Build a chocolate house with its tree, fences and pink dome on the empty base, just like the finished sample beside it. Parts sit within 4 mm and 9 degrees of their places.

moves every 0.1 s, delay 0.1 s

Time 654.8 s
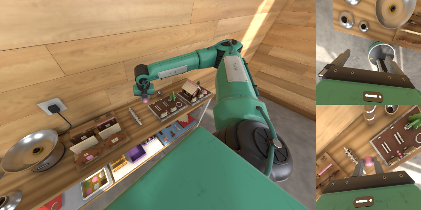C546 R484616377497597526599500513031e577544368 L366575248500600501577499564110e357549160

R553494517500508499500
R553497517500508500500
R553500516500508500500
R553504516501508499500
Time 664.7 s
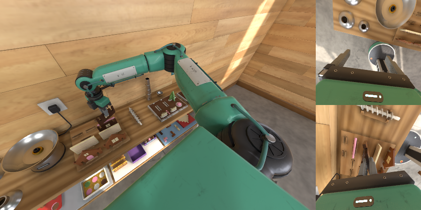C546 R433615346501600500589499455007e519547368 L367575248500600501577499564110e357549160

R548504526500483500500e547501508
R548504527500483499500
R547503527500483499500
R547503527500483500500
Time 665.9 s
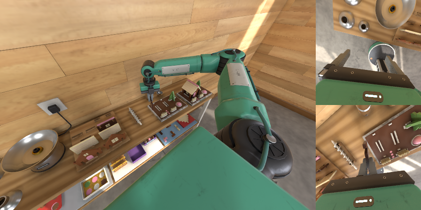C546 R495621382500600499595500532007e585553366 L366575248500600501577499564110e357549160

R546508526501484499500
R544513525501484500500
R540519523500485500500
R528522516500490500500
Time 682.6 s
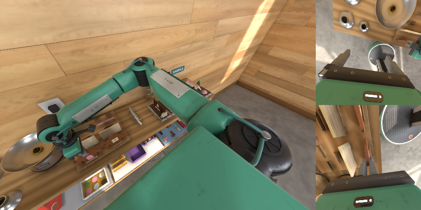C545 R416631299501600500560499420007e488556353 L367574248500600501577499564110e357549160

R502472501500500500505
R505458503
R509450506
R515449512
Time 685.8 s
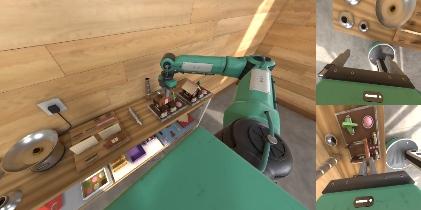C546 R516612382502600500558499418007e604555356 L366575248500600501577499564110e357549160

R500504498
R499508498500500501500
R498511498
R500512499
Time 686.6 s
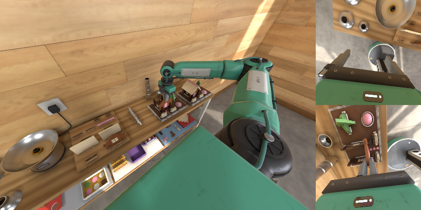C546 R515624381501600500558499418007e603557356 L366575248500600501577499564110e357549160

R500515499
R501510499
R501505499
R500502499500500500513
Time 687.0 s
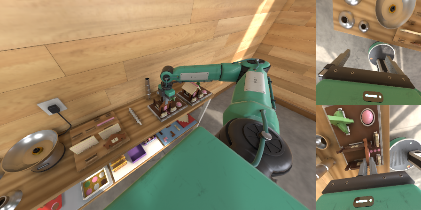C546 R515629381501600500558499418007e603558356 L366575248500600501577499564110e357549160

R500500499
hold
hold
R501497499
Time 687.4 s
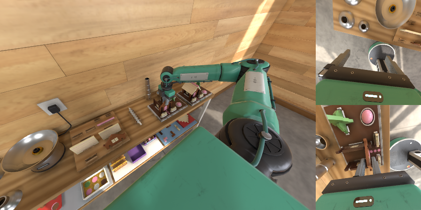C546 R515629381501600500558499418020e603558356 L366575248500600501577499564110e357549160

R501486499
R498474498
R488470489e493490504
R476474478500500500508
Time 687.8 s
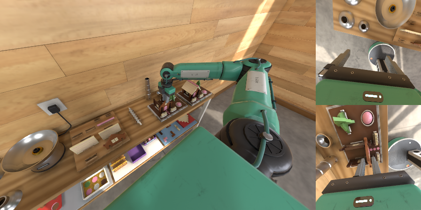C546 R513621379501600500558499418020e602556357 L366574248500600501577500564110e356549160

R466483470
R460492465
R459496463500499500500
R458497462
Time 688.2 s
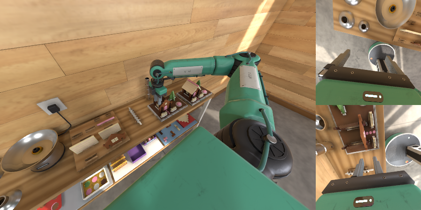C546 R497615366501600500558499419028e589553364 L366574248500600501577500564110e357549160

R459498462e455494518
R459498462e452492516
R459497463e447492513
R459497462500499501500e445495510
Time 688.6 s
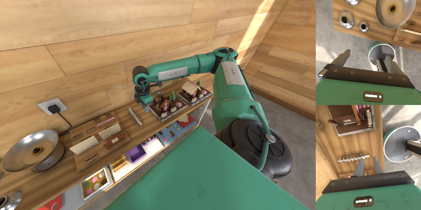C546 R479615350501600500558499419028e568550371 L366575248500600500577500564110e357549160

R459497463e444496507
R459498463e442497504
R459497463e442497501
R459498463e441499497
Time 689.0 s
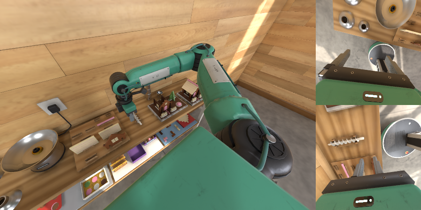C546 R461614334501600501559500419028e544548373 L366574248500600501577499564110e357549160

R459501463499499500500e442500494
R462506465
R472511474
R484515484500500501500
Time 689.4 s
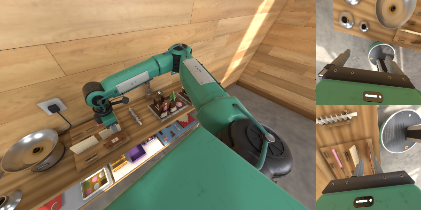C545 R445617321502600500560499420028e522549370 L367575248500600501577499564110e357549160

R494510494
hold
hold
hold
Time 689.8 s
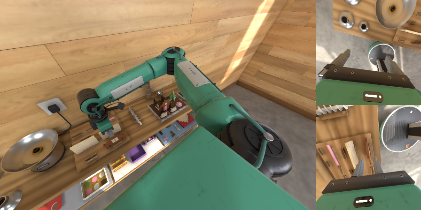C546 R443619319501600500560500420028e519551369 L367574248500600501577499564110e357549160

R501500499
hold
R501503500
R501510500
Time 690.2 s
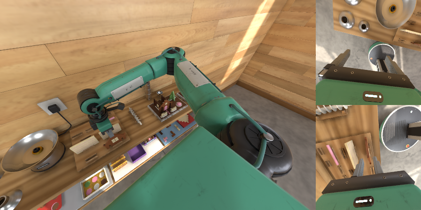C545 R443620319501600500560500420028e519551369 L366574248500600501577499564110e357549160

R502517500
R502519500
R501518500
R501515499
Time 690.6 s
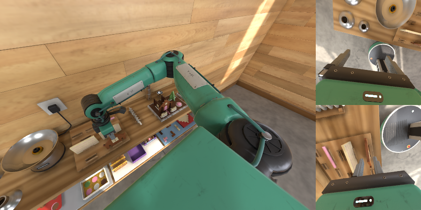C546 R443628319501600500560500420028e518556369 L366574248500600501577499564110e357549160

R501510499
R502504500
hold
R501499500
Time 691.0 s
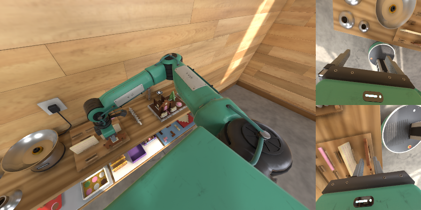C545 R443631319501600500560500420028e518557369 L367574248500600501577499564110e357549160

R501499500499500500478
hold
hold
hold
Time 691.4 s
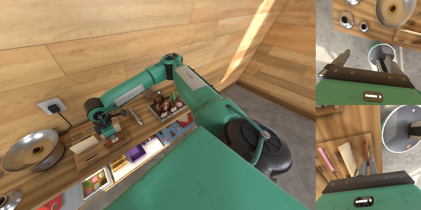C545 R443631319501600499560499420007e518558369 L366574248500600501577499564110e357549160

R502493501
R503480503
R510471512
R521471525e532482507
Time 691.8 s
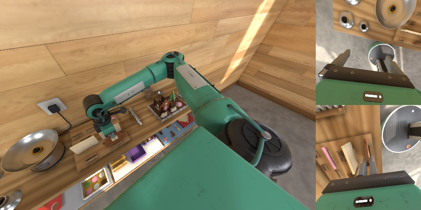C546 R444626320501600499560499420007e520556369 L367574248500600501577499564110e357549160

R530475536e544485508
R533481541501500500500e549489507
R534488542
R534490543
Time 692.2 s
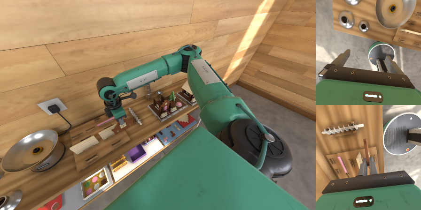C546 R457616337501600500560500420007e542549373 L366574248500600501577499564110e357549160

R534492544500501500500
R534494543
R535495543e542500495
R535495544e540498493
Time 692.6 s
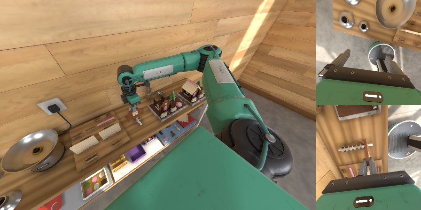C546 R472613356500600499559499419007e563550372 L366574248500600501577499564110e357549160

R534495544501501499500
R534496543
R534495543
R535496544
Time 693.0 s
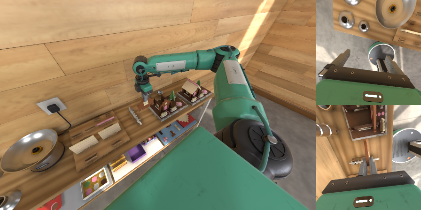C546 R484611372501600500558499419007e575549369 L366574248500600501577499564110e357549160

R535497544e526502491
R534498543e521500492
R530499538
R523502529
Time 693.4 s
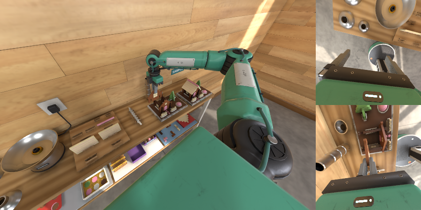C546 R499611391501600499558499419007e586551365 L366574248500600501577499564110e357549160

R514503517
R506501507
hold
hold
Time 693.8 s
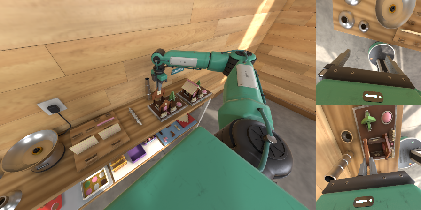C546 R504612398501600500558499419007e590552363 L366575248500600501577499564110e357549160

R500498498500501500500
hold
R500499499
R501502499
R501506497501500501500
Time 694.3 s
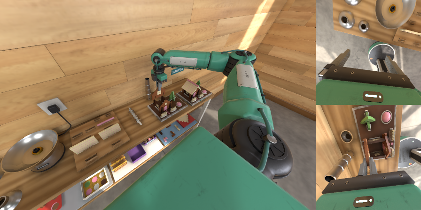C546 R504612398501600499558499418007e590552364 L366574248500600501577499564110e357549160

R502510497
R502511498
R501513499
R500517499
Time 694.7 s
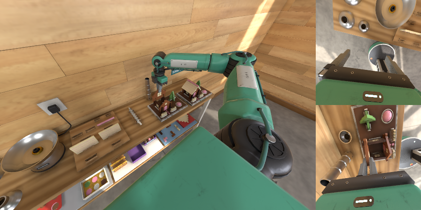C546 R504616397500600500558500418007e590554363 L366574248500600501577499564110e357549160

R500521499
R500521499
R501518499
R501513499
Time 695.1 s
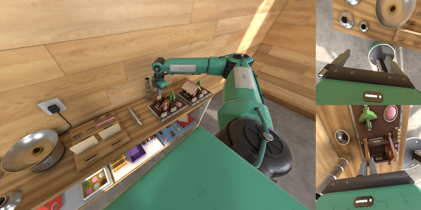C546 R504626397500600501558500418007e590557364 L366575248500600501577499564110e357549160

R501508498
R501503498
R501501498500500500512
hold
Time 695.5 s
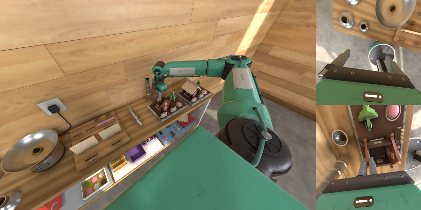C546 R504629397500600501558501418007e589558364 L366574248500600501577499564110e357549160

hold
hold
R500492500
R500479500e499491500
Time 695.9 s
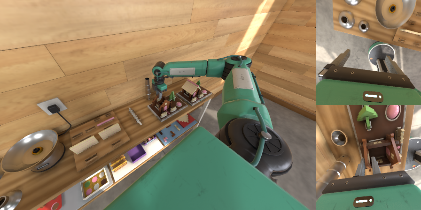C546 R504629397500600501558500418019e590557364 L366574248500600501577499564110e357549160

R495469494
R486465485
R474473475500500500508
R465488467
